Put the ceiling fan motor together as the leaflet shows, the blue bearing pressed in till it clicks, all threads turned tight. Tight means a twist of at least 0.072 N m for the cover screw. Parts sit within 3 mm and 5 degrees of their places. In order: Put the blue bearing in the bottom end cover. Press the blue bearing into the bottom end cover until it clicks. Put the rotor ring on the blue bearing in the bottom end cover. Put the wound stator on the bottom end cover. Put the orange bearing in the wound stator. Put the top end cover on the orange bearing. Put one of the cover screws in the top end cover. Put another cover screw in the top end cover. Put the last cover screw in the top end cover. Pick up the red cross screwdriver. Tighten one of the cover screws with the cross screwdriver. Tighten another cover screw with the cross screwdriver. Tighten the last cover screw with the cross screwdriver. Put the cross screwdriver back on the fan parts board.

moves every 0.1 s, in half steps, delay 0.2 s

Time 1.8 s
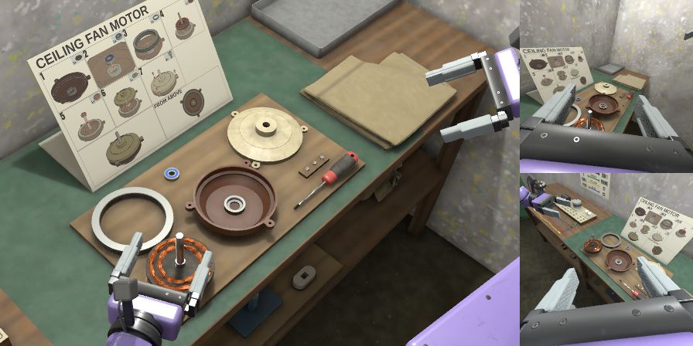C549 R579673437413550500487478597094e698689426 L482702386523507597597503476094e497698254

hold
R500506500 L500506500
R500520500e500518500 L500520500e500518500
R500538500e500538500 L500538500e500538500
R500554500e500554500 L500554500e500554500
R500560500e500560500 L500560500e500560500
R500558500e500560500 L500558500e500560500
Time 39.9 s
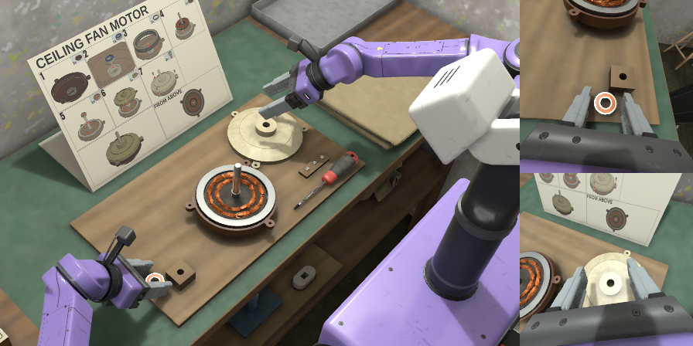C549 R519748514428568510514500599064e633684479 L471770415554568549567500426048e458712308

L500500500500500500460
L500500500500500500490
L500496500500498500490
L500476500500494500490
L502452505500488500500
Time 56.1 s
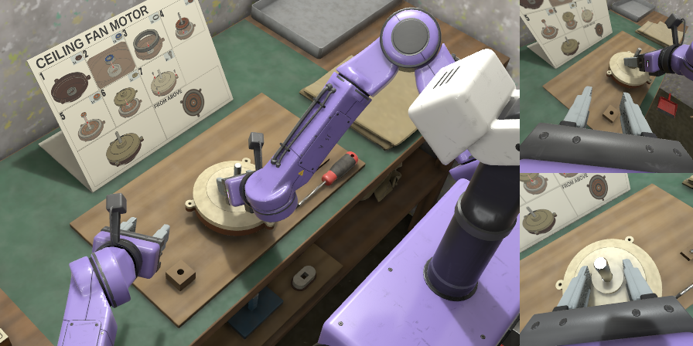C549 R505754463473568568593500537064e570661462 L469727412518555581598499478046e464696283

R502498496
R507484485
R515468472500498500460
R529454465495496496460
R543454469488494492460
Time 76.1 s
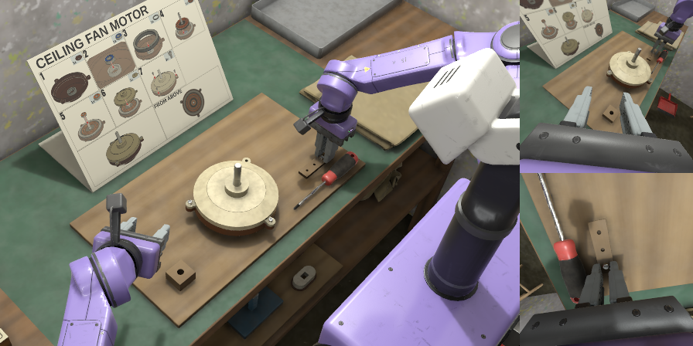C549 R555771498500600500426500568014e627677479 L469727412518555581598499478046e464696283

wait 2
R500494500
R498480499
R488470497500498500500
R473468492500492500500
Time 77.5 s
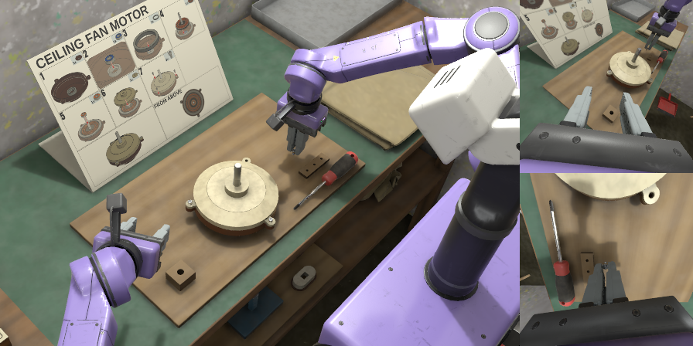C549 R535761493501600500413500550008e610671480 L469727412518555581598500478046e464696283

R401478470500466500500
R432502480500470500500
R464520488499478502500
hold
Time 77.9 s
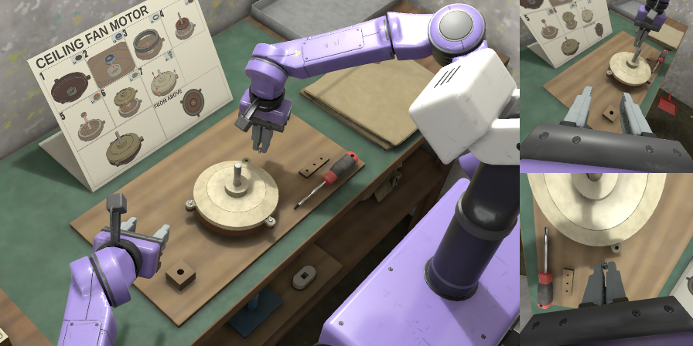C549 R516755487501600500405501531008e593669477 L469727412518555581598500478046e464696283

R497512501
hold
hold
hold
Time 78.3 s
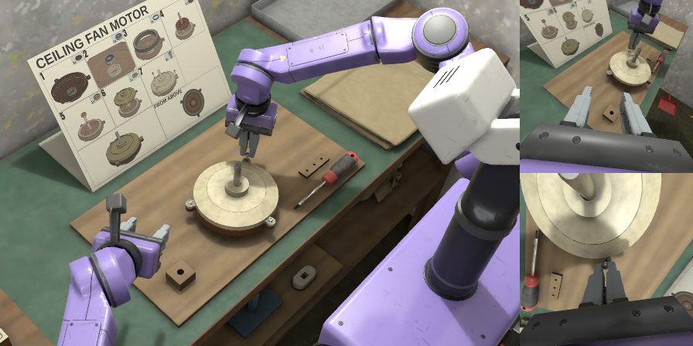C549 R512758486500600500402500521008e589671476 L470727412518555581598500478046e464696283

hold
R500504500
R500506500
R500510500
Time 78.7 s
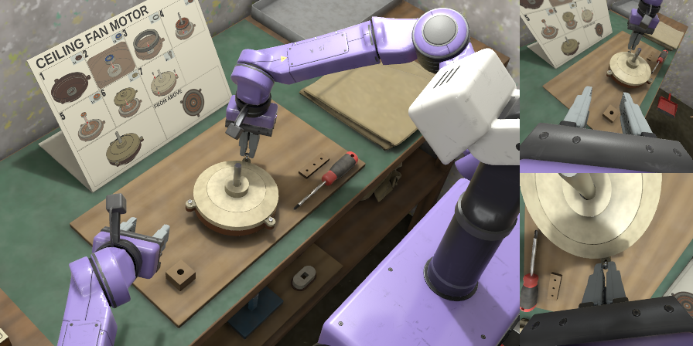C549 R512758486500600500402500521008e589671477 L469727412518555581598499478046e464696283

R498512499503500499500
R500512500
R501512498
R501512498500500500500
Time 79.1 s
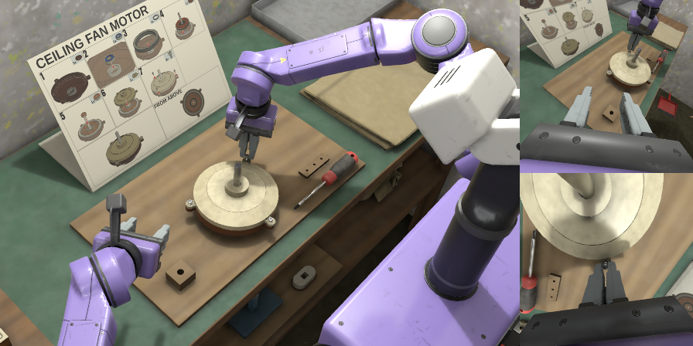C549 R511759486500600500402500522008e588672477 L469727412518555581598499478046e464696283

R500514500
R500510500
hold
R500500500
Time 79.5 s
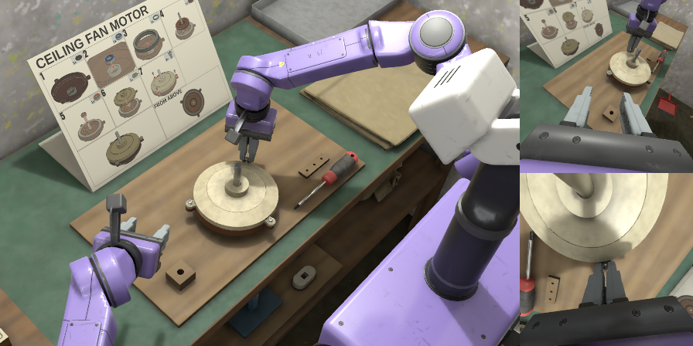C549 R511761486500600501402500522008e588673477 L469727412518555581598499478046e464696283

hold
hold
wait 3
R500500500500500500506
hold
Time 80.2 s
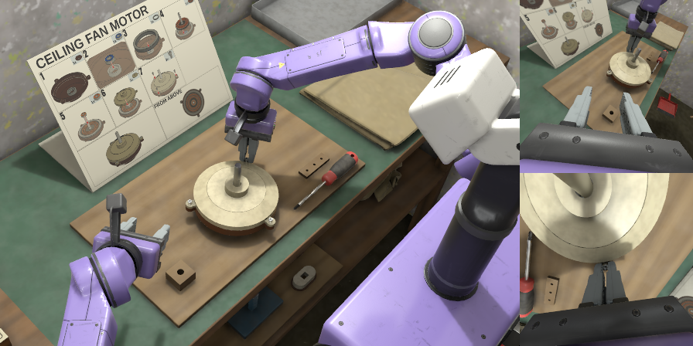C549 R511762486500600501402500522008e588673477 L469727412518555581598499478046e464696283

hold
hold
R500496500 L504500502500500500490
R502478501499500502500 L517506515500502500500
R507458503498500504536 L537512530497506501500
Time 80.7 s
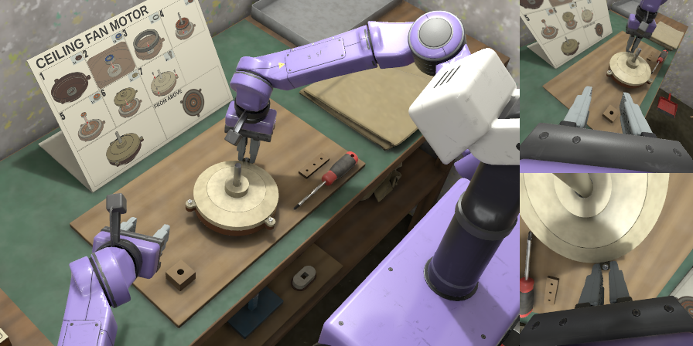C549 R511762486500600501402500522014e588673477 L469727412518555581598499478046e464696283

R525440513492498514500 L563520551497510503500
R544432524483498523500 L582524566495514502500
R560430532477498531500 L597530577495516502500
R568430538473496536500 L605530583494516504500
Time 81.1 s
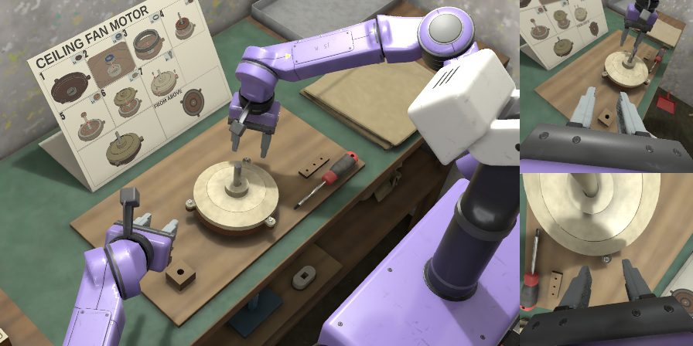C549 R513755487497600499402497521050e591671477 L475729417521556580597500475036e462696287

R570428539472496538500 L608532585494516504500
R572428540474496538500e592524505 L606532586496516505500e480508630
R573428538474496538500e621538491 L606534586496516505500
R573426538474496538500e611546487 L606534586497516503500
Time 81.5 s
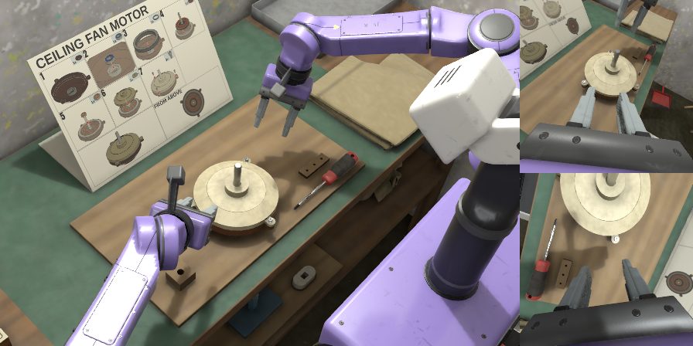C549 R524744493477596484404481521050e613673480 L492734430527560576594500466036e456696305

R573426538474496538500 L607532584495516502500
R574426540472496538500 L608534585495516502500
R574426540472496538500 L607534584494516504500
R574424540472496538500 L606534586494516504500e541516631
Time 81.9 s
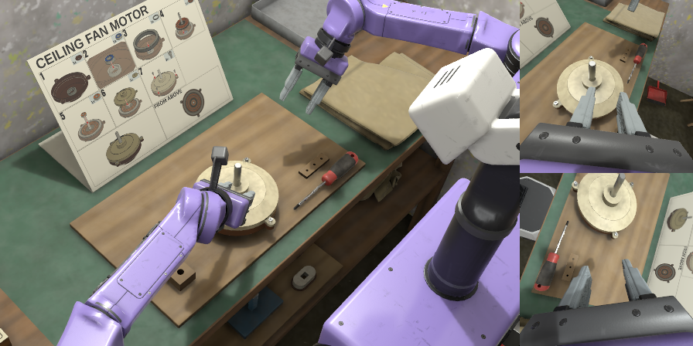C549 R535732499458586470410464523050e632679478 L509739444533562571591501458036e455697326

R573424538474496537500 L604534585496516505500
R569428536475496535500 L606534586497518503500
R558438531480496530500 L606532586497518503500
R546452525483496523500 L606532586495516502500
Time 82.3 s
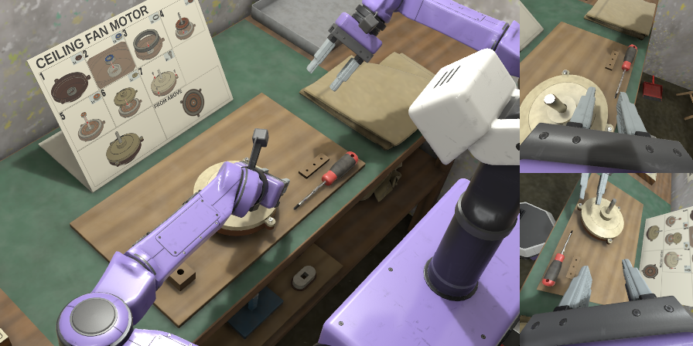C549 R547720505443570458418450528050e642686475 L526745458538565566586501449036e461699348

R528468515489498515500 L604532585494516504500
L603532582494516504500
L599536581497516503500
L592540573497516503500
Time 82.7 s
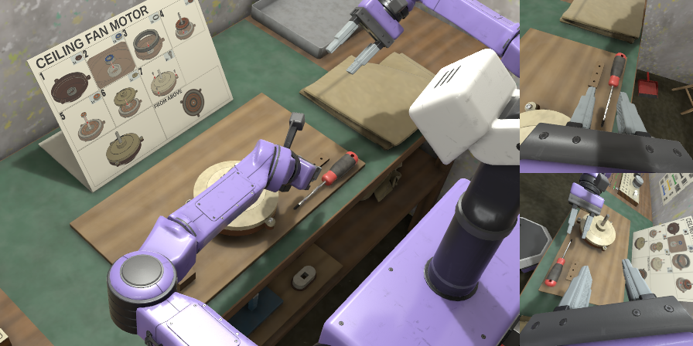C549 R554712509435558451425442531050e645688474 L543751472543568559581500441036e473702367

L566548552497514501500
L538552528497510501500
L513540510
L501522503
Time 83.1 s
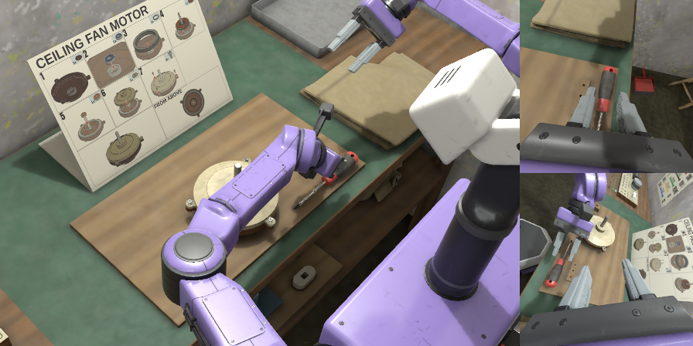C549 R555712509435557451425442532050e646689474 L557757483547570553575500434036e490707380

R498500499
hold
hold
L501520503499502502500
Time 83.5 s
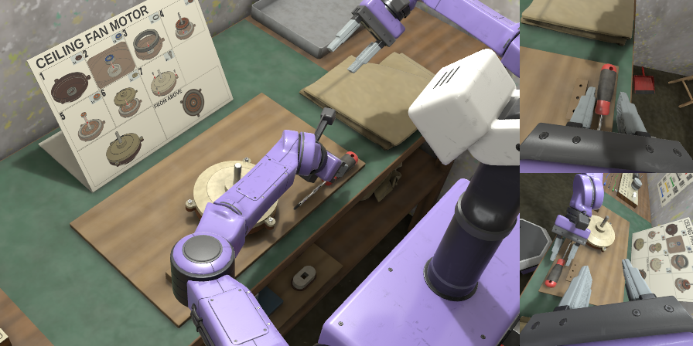C549 R554712509435557451425442532050e646689474 L558761484548571552574500433036e493710382

L503538503501504503500
L503552503
L504550502502504501500
L502536501500502500500
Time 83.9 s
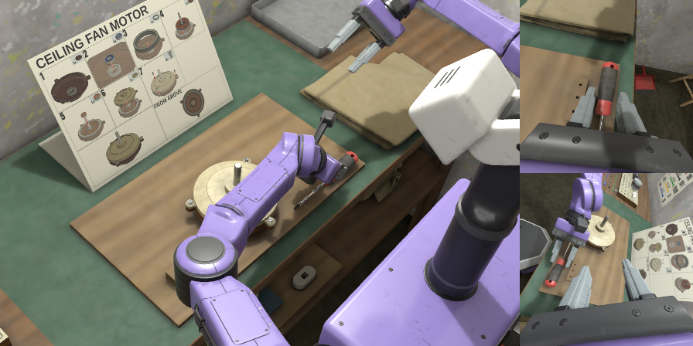C549 R554712509435557451425442532050e645688474 L558765484548571552573500432036e494711382

hold
hold
L500500500500500500464
hold
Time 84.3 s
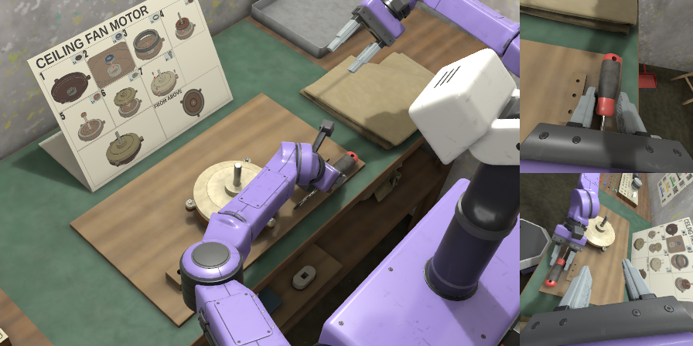C549 R554712509435557450425442532050e645688474 L558770485548571551573500431036e497715382

hold
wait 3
L499496497
L498480499
L496458500503500499500
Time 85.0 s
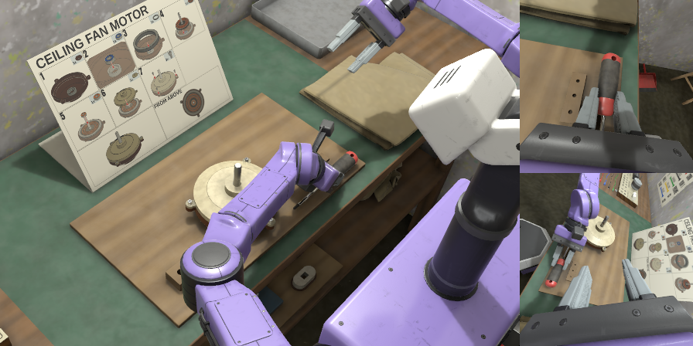C549 R554712509435557450425442532050e645688474 L558771485548571551573500431027e497715382

L487432505513500495500
L476416509523502493500
L466410513534502489500
L458408516539504487500
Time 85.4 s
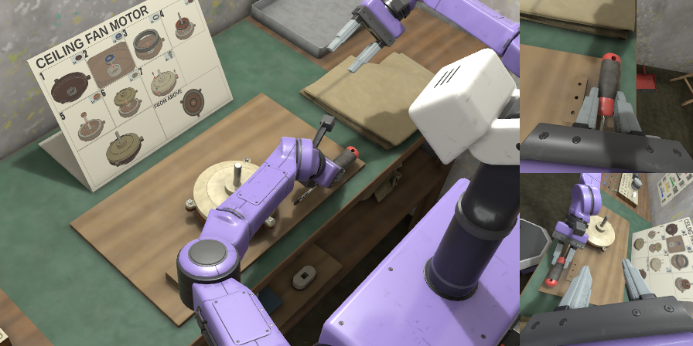C549 R554712510435557450425442532050e645688474 L558765485549570553573501431027e495713382

L450412519542504486500
L443418520543504487500
L438424520544502485500
L434428520544502485500
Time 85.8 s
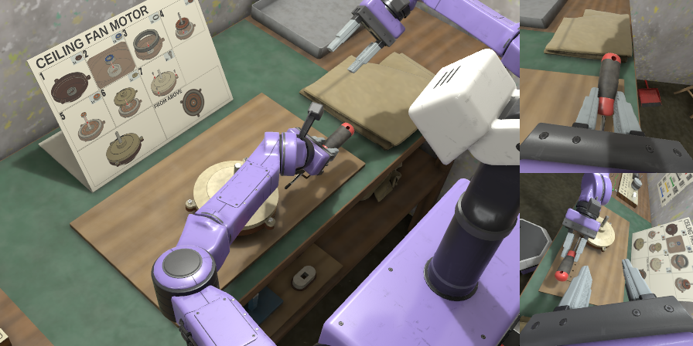C549 R554712509435557450425442532050e645688474 L552751487553555564572511431027e487713376

L431432521542502486500
L432438519539502487500
L440448516534502489500
L453460511527502490500
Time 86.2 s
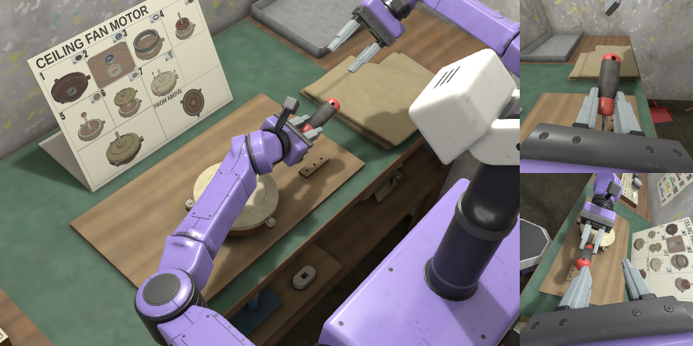C549 R554712509435557450425442532050e645688474 L542739491558534574572521434027e483720370

L471476506518500495500
L488488503
hold
hold
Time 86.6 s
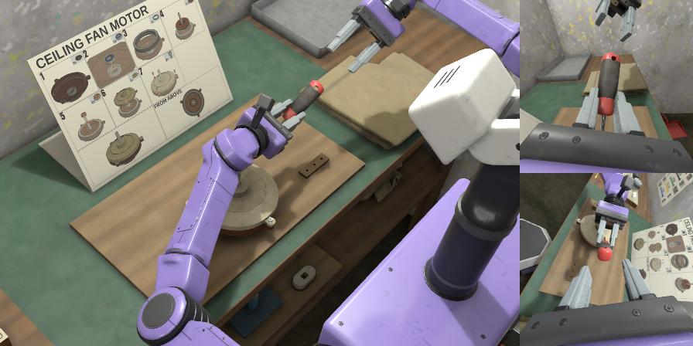C549 R554712509435557450425442532050e645688474 L533732493560519577572528437027e484727368

hold
R487508490501500498500
R473518477502502496500
R454532461505502494500
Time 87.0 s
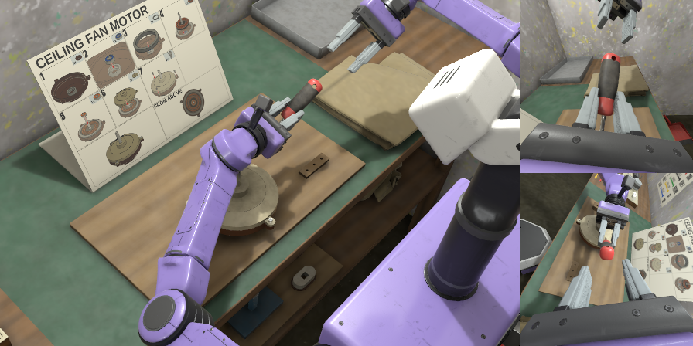C549 R554712509435557451425442532050e645688474 L533731493560517578573529438027e484728368

R444542454505504494500
R442546454
R446546460502502496500
R450544464
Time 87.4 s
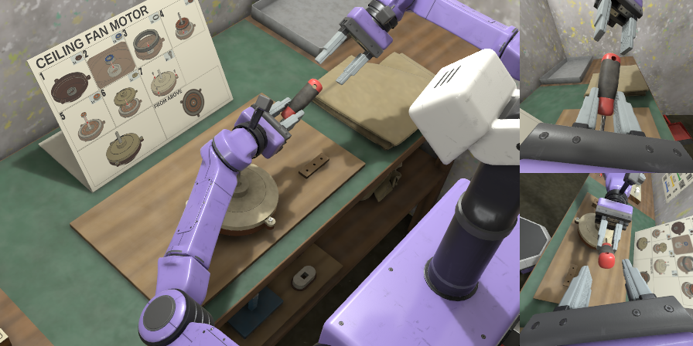C549 R547717504436561453423444531050e645689474 L533731493560518578573529438027e484728368

R454544466
R458540467
R464536473
R475522482
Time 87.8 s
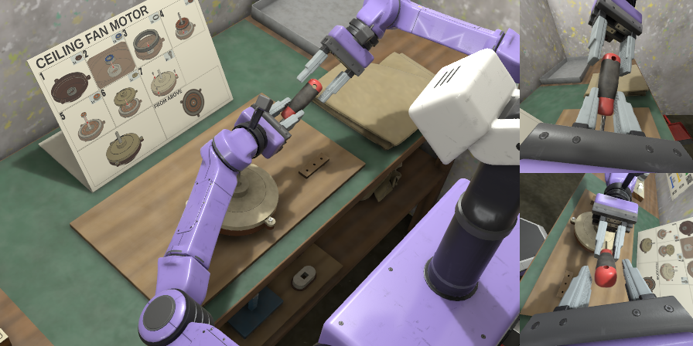C549 R539725498437562453423445531050e643688475 L533731493560518578573529438027e484728368

R487512490502502501460
R497502497502502501460
R501500498502500501464
hold
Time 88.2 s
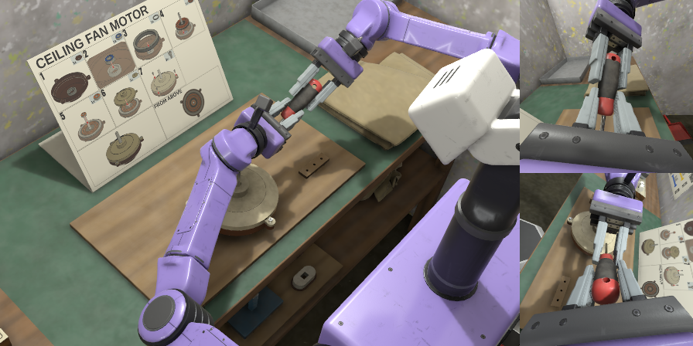C549 R535728495437562453423445532033e641688476 L532731493560518578573529438027e484728368

L500500500498500499515
R498500499500500500500
hold
hold
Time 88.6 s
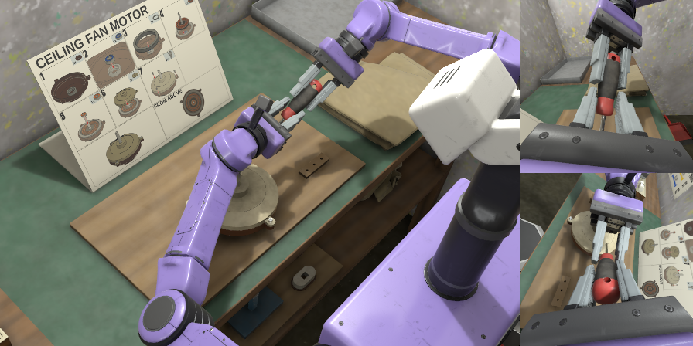C549 R535728495437562454423444531033e641688476 L533731493560517578573529438042e484728368

L498498495
L487494481
L471490462
L450484435
L432482414
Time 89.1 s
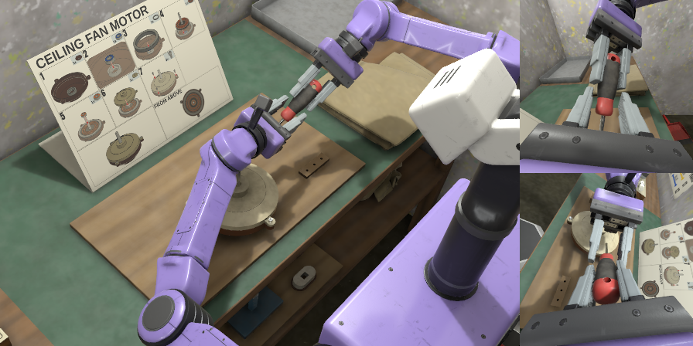C549 R535729495437562454423445531033e641688476 L532731492560518578573528437042e484728367

L421484398494494499500
R498498499502500501500 L416488391487488499500
R493494497512494499500 L416492387482480496500
R485488493521488497500 L414494386478478496500
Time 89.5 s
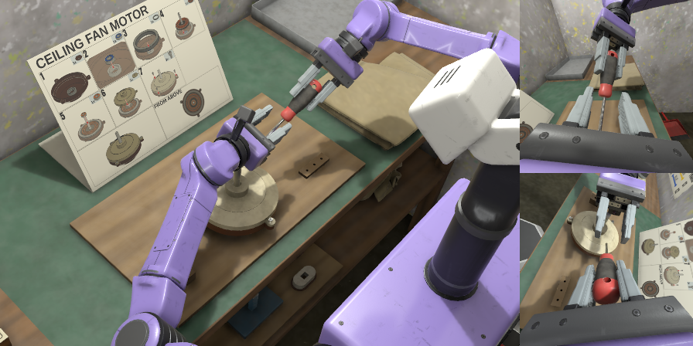C549 R535729495437562453423445531033e641688476 L525729483560518578573528438042e474728356

R475478487531482490500 L414494386476476495500
R466472482538478484500 L412496385476474495500
R461470480541476477500 L412498385476474495500
R456470480543476473500 L412498385475474497500
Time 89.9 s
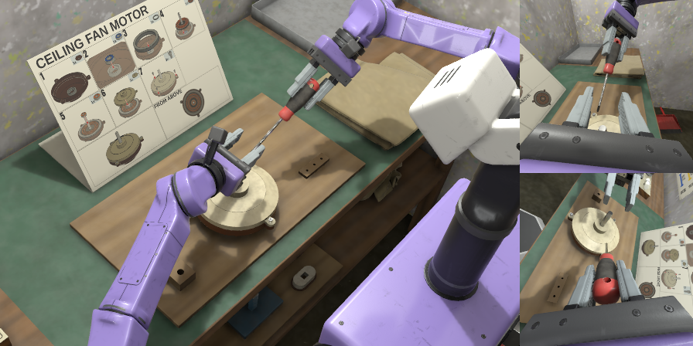C549 R534727494440567456421443522033e639686477 L509728463550526583581520445042e462721336

R453476478543476473500 L412498385475474497500
R451478477541474473500 L412496385475474497500
R449482477539472472500 L413498383474474495500
R450484475538472469500 L413498383474474495500
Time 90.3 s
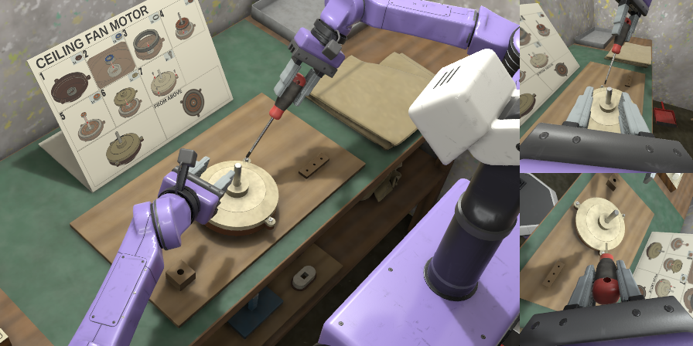C549 R527723491456583467412452499033e629676478 L495727444538537585589512455042e457713315

R447484476537472468500 L414498386476474495500
R448484474535470468500 L416498391477476498500
R451486477532470468500 L429498406479480497500
R456490480529470469500 L444498426483484499500
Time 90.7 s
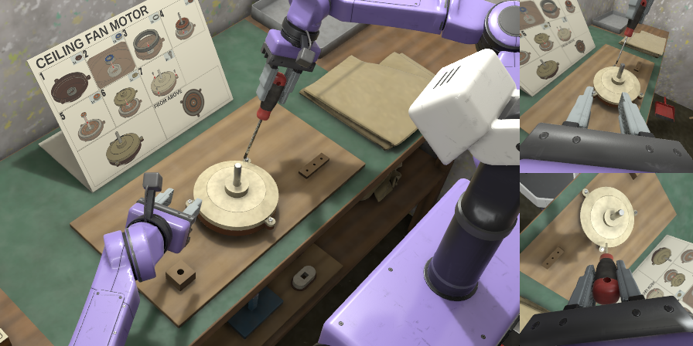C549 R519720487475595481408471476033e614665477 L481727425526547584595504468042e459705295

R473502487525470474500 L466498454
R487514494519470478500 L482498476494496499500
R498516499513478486500 L494500493
hold
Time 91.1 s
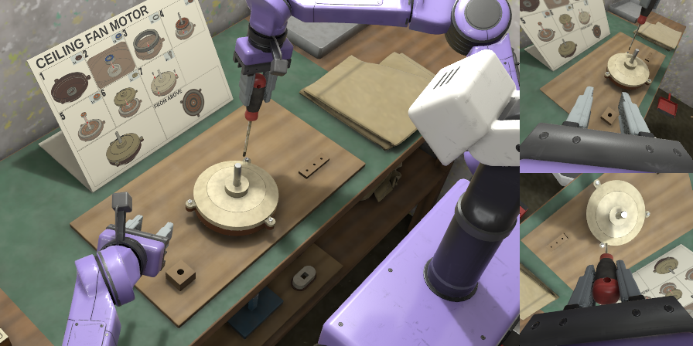C549 R511718484494600495410492457033e597657472 L471727412519555582597500478042e464700283

hold
hold
hold
R500510500502500501500
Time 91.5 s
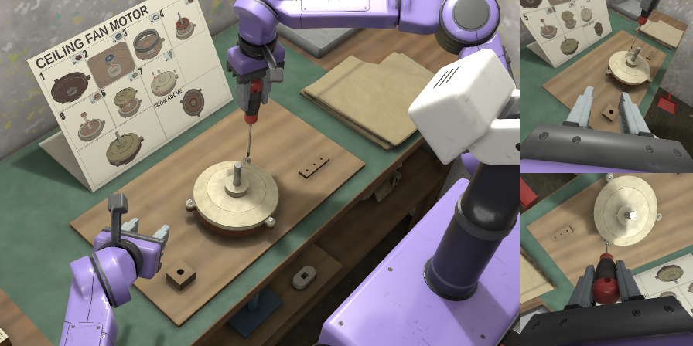C549 R511721484500600500415500448033e593656470 L470727411519556581598500478042e465700283

R501522503505500503500
R502526501
R502522501504508502500
R500512500502546501500
R501508498500592500500
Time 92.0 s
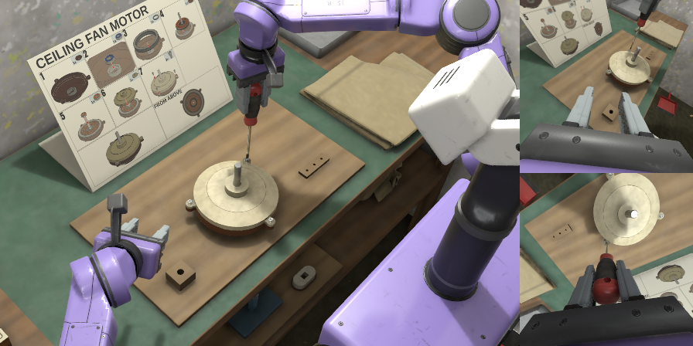C549 R511723484500600502415501448033e594657471 L470727411519556581598500478042e465700283

R501506498498628499500
R502506501498646499500e490492493
R502506501497652501500
R503504499498652499500
